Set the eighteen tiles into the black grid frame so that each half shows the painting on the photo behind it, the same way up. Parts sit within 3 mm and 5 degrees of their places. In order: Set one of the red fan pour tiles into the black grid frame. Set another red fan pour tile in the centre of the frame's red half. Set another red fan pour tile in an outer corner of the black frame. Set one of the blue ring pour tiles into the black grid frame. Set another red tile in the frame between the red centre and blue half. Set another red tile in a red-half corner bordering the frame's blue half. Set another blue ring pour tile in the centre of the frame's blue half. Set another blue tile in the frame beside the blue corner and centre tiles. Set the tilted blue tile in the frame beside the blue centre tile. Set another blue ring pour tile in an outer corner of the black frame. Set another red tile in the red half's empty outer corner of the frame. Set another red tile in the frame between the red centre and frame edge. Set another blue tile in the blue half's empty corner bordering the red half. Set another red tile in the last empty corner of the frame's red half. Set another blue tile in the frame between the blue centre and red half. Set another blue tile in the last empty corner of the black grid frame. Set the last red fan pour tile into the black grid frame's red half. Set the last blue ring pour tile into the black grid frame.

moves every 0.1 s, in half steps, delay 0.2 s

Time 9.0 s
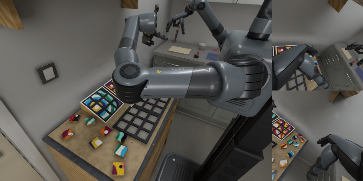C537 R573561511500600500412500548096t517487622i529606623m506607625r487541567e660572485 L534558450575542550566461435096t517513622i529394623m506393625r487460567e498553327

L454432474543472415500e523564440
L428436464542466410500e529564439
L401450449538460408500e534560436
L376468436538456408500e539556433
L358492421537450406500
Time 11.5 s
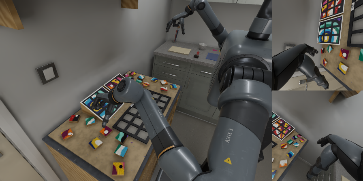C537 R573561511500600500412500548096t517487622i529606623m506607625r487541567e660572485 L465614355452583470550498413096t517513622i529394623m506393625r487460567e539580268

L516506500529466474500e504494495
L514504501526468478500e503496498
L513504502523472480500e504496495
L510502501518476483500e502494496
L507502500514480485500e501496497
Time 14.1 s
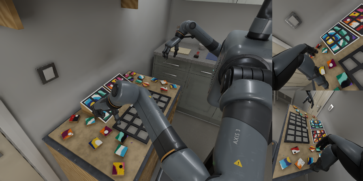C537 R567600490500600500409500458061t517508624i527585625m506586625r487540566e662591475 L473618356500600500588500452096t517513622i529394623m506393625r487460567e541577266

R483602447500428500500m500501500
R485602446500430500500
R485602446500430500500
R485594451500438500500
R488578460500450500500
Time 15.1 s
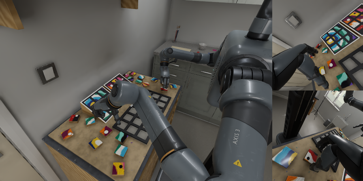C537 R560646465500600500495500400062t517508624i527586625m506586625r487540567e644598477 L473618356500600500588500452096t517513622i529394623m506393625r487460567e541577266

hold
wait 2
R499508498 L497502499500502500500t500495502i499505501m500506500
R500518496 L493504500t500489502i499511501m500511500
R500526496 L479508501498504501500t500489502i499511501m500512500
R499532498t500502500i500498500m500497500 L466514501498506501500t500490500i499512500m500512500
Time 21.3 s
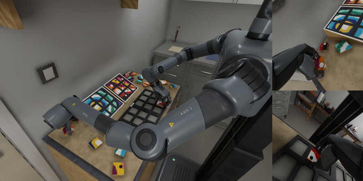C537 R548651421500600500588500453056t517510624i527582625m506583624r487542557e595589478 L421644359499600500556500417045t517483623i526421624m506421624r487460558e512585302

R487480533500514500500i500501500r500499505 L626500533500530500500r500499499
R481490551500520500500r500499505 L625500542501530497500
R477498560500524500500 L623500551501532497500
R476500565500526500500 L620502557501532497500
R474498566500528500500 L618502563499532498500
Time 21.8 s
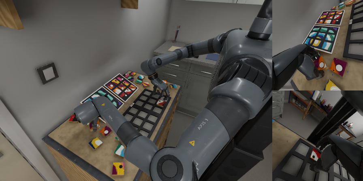C537 R545644429500600500582500443062t517507623i527586625m506586624r487540566e598585482 L455644367499600500532500405045t517483623i526421624m506421624r487458557e524584284

R473498565500528500500 L615502569500532500500
R475500564500526500500 L613502573502532499500
R475500564500526500500 L608500578501530497500
R474500566500526500500 L605500584499530498500
R474500566501526502500 L603502588500530500500
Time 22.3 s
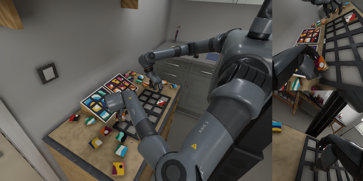C537 R539644445500600500567500425062t517507623i527586625m506586624r487540567e602582485 L484644383499600500505500400045t517483623i526421624m506421624r487458557e527587282

R475500564501526502500 L599500590502532499500
R475500564500528500500 L599500593502532499500
R476500565500528500500 L595502595500530500500
R475500564501526502500 L591504595499530498500
R476502561501524502500 L586504595501530497500
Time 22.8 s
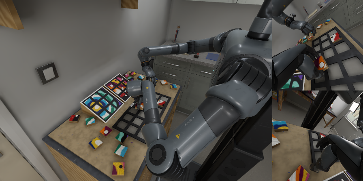C537 R532644463500600500546500411062t517507623i527586625m506586624r487540567e603580487 L512644406499600500476500403045t517483623i526421624m506421624r487458557e524596297

R479506552500522500500 L573506580502524499500
R484506540500516500500 L554508561500518500500
R490504522501508502500 L529506534500510500500
R495502508501504502500 L513502513503504501500
hold
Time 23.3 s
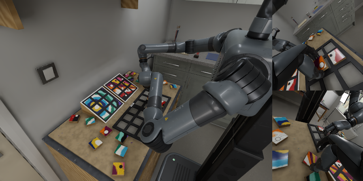C537 R526646479500600500525500403062t517507623i527586625m506586624r487540567e600579486 L533646429500600499453499412045t517483623i526421624m506421624r487458557e521602320

hold
Lt502487498r500499500
hold
hold
R501508502 L498506497500502500500
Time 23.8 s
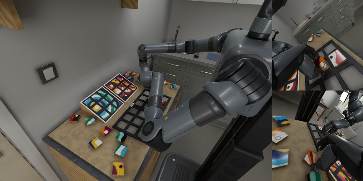C537 R525646479500600500524500403062t517507623i527586625m506586624r487540567e599579486 L534647430499600500452500412045t517483623i526421624m506421624r486458556e521603321

R503516501 L499512494
R502524499 L499516494
R500530500t500503500i500497500m500497500 L500516496
R499530503t500509500i499495500m500492500 L499516498
R500526500t500511500m500490500e494502497 L500514500
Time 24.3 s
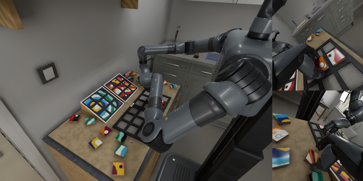C537 R525650480500600500524500403062t517507623i527586625m506586624r487540567e599580485 L534649429499600500451500413045t517483623i526421624m506421624r486457556e522603321

R500520500t500505500i500495500m500495500 L501512502
R500512500t500503500i500495500m500496500 L500508500
Rt500498500i500495500m500499500 L500506500
Rt500502500i500499500
Rt501508499i500499500m500497499r500500498
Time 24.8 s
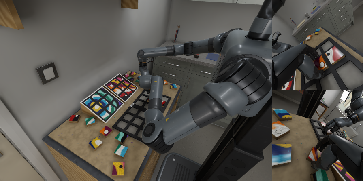C537 R526655480500600500524500403047t516515624i526579625m506578625r487540567e597582484 L534652429499600500451500413045t517483623i526421624m506421624r486457556e522604321

Rt501514498i500497499m500494498r500500497
Rt501514498i500495499
Rt501514498i500494499m500492498r500500497
Rm500492499r500500497 Lt501490499i500505500m500505499
R500496500 Lt500497500i500502500m500502500
R500488500r500500497 Lt500501500i500499500m500499500
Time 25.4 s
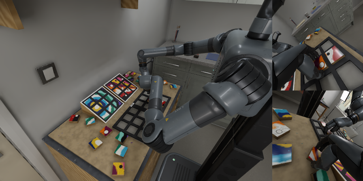C537 R525655480500600500524500403045t517516623i526578624m506578624r487540564e597582484 L534653429499600500451500413045t517483623i526421624m506421624r486457556e522604321

R500470500 Lt500501500i500499500m500499500
R502456499500502500500 Lt500502500i500498500m500498500
R505452492500510500500r500501497 L501492497t500502500i500498500m500498500
R511460484500520500500 L501482497t500507500i501494500m500494500r500501502
R520476474500538500500 L499470498500502500500t500507500m500494500r500501505
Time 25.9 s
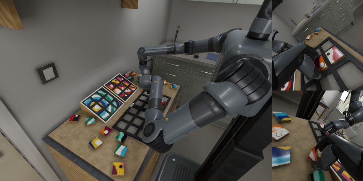C537 R525650480500600500523500403045t517516623i526578624m506578625r487540560e599580485 L534653429499600500451500413049t517485623i527419624m506420624r486457556e522604321

R526492466500556500500 L496464493500506500500i500497500m500496500r500503507
R531500458500564500500r500502499 L485470474500518500500i500499500r500502507
R534502455498568501500e595488516 L469480451500530500500r500501505
R533502453498570501500 L455490427500544500500r500500503
R531502454500570500500 L445496411499554498500
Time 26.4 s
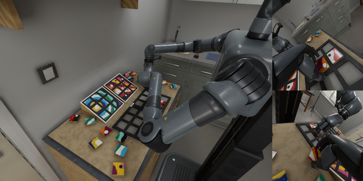C537 R530644474500600501490501401045t517516623i526578624m506578625r487541557e617579491 L533646428499600500448499414061t517492624i527414624m506414624r487459562e519601319

R531502454500568500500 L441498405499558498500r500500501
R533502453498568501500 L440498406500560500500
R533502453498570501500 L441500405500560500500
R533500453498570501500 L441500405499560498500
R532500451499568503500e564548462 L440500403499562498500
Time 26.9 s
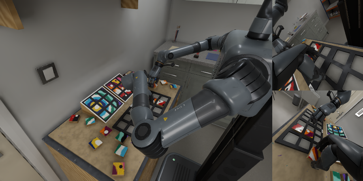C537 R540645460501600501427501431045t517516623i526578624m506578625r486543556e640573492 L518644404499600500413499451062t517492623i527414625m506414624r487460566e513590309

R530500452501570502500 L440500403498562501500
R529500455501570502500 L442500402498560501500
R531502458501570502500 L440502403498560501500
R531506458500570500500 L441502405498560501500e488460484
R529510459502568499500 L443502408498558501500e485450483
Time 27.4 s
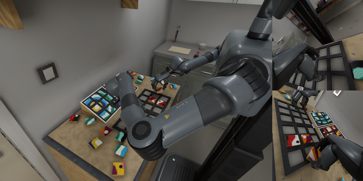C537 R548644447500600500401500489045t517516623i526578624m506578625r486543556e656586481 L502644378500600500400500506062t517492623i527414625m506414624r487460566e511582303

R525514464502558499500 L451502420498548501500e486448485
R519516473502544499500 L462502439498538501500e493464488
R511514484502526499500 L477500465498522501500e497484495
R506510494 L492502486498510501500e499494498
R503506501500502500500
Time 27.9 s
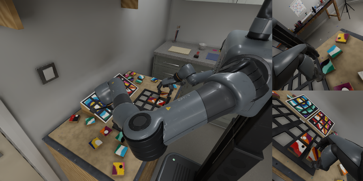C537 R555646436500600500410500543045t517516623i526578624m506578625r486543556e662606459 L488644356500600500414500551062t517492623i527414625m506414624r487460566e508571299

hold
R500500500
hold
hold
R497504499500498500500 L501508502
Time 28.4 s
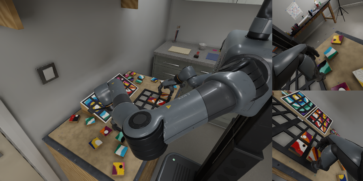C537 R556648436499600500412499548045t517516623i526578624m506578625r486543556e662607457 L487645354500600500416500555062t517492623i527414625m506414624r487460566e508570298

R497510499 L499518503
R498514501500498500500 L499528503
R500516500 L501532502t500497500i500503500m500503500
R500516500 L500532500t500491500i499509500m500508500
R500512500 L500528500t500498500i500501500m500501500
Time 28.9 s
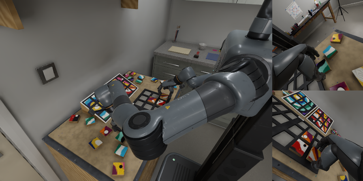C537 R556649436500600500411499547045t517516623i526578624m506578625r486543556e662607457 L487648354500600500416500555062t517492623i527414625m506414624r487460566e508572300

R500510500 L502522499t500494500i500503500m500502500r500500499
R500508500 L500514500t500498500i500503500m500503500r500500501
R501508502 Lt500496500m500505500
Lt500496500i500505500m500505500r500500501
R500500500 L500500500t500499500i500501500m500501500
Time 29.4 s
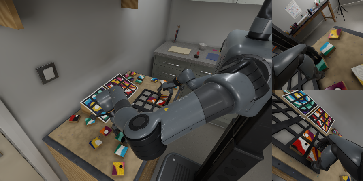C537 R556653435500600500411499546045t517516623i526578624m506578625r486543556e662607456 L487655354500600500416500555051t517486624i527419625m506418625r487460566e508575301

Lt500494500i500502500m500502500r500500498
Lt500488499i500505500m500504499r500500497
Lt501486498i500506499m500505498
Rt500510499i500496500m500494499 Lt501486498i499507499m500507498r500500497
R500500500t500503500i500499500m500498500 L501496502i499508499r500500497
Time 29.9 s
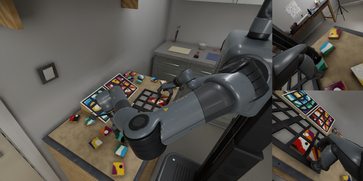C537 R556653436500600500411500546045t517516623i526578624m506578625r486543556e662607456 L487655354500600500416500555047t517485624i526422625m506421625r487460566e508575301

Rt500499500i500501500m500501500 L501488502r500500497
Rt500499500i500501500m500501500 L500472500m500507499r500500497
R500498500t500498500i500502500m500502500 L501458502500496500500
R500490500t500498500i500503500m500502500 L504454511500488500500r500500497
R500480500500498500500t500494500i501506500m500506500r500499502 L508460525500478500500
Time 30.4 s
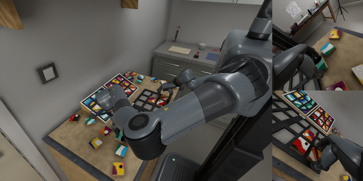C537 R556653436500600500411500546048t517514623i526579624m506579625r486543556e662607456 L487652355500600500416500555045t517484624i526422625m506422624r487460561e508574301

R502470503t500494500m500506500r500499505 L512476544499458498500
R503464512500496500500r500499505 L516492563499440498500r500499498
R504470535500488500500r500499505 L520500574502430499500e498512513
R509480559499478498500r500499505 L522500577502428499500e501512506
R514490587499468498500r500499505 L523500579500426500500r500498499e504512500
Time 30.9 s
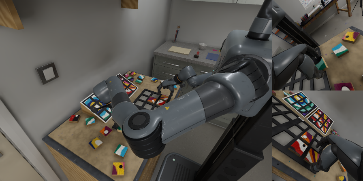C537 R556647437499600500411499545060t516508624i527585624m506585625r487542560e662606458 L490644364500600499404500527045t517484624i526422625m506422624r487460558e507573301

R515496605500460500500 L524500581500424500500e507512496
R518498613500456500500 L522500580502424499500e508512490
R518500613500456500500 L521500578503426501500
R516502609500456500500 L521504576503426501500
R514502606500458500500 L519506572503430501500
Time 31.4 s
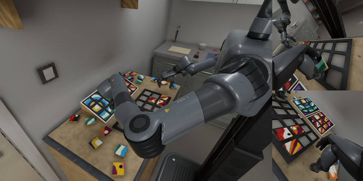C537 R560645460500600500401500515062t516507624i527585624m506586625r487541566e670579476 L496644385500600499409499458045t517484624i526422625m506422624r486457556e508576302

R512502591500468500500 L518508559502442499500
R510502573500476500500 L516508546503456501500
R508502544500486500500 L510508529501472502500
R504502519500494500500 L505506513501488502500
L502502503501496502500
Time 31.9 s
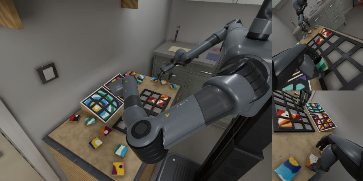C537 R563646487500600500402500481062t516507624i527585624m506586625r487541566e660546488 L501646403500600499447500415045t517484624i526422625m506422624r486457556e510580301

hold
hold
R500500500
hold
hold
hold
